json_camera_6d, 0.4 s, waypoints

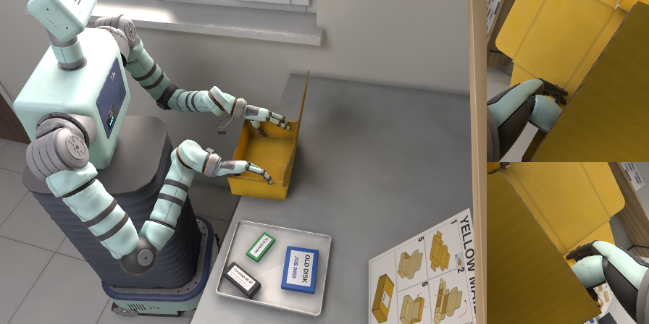R 35 64 1129, 63 68 38, 73 -35 -58, 79, tips 26 -5 103, 18 82 106, 3 89 105. L 100 -99 1267, 65 51 56, -71 16 68, 75, tips 18 5 103, 18 -89 104, 5 -75 106. Base. Camera 952, -9 -65 -76
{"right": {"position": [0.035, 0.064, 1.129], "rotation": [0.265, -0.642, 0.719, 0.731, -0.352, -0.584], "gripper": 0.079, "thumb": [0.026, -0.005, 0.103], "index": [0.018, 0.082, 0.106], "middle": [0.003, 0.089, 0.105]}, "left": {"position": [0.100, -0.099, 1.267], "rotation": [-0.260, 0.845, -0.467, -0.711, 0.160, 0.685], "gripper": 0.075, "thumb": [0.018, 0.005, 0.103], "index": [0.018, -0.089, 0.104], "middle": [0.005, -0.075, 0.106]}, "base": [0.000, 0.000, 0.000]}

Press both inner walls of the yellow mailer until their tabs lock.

{"right": {"position": [0.036, 0.069, 1.135], "rotation": [0.241, -0.633, 0.736, 0.765, -0.342, -0.545], "gripper": 0.064, "thumb": [0.012, -0.006, 0.103], "index": [0.015, 0.074, 0.107], "middle": [0.010, 0.071, 0.106]}, "left": {"position": [0.103, -0.100, 1.269], "rotation": [-0.259, 0.847, -0.465, -0.710, 0.159, 0.686], "gripper": 0.081, "thumb": [0.010, 0.004, 0.103], "index": [0.018, -0.089, 0.104], "middle": [0.001, -0.094, 0.104]}, "base": [0.000, 0.000, 0.000]}
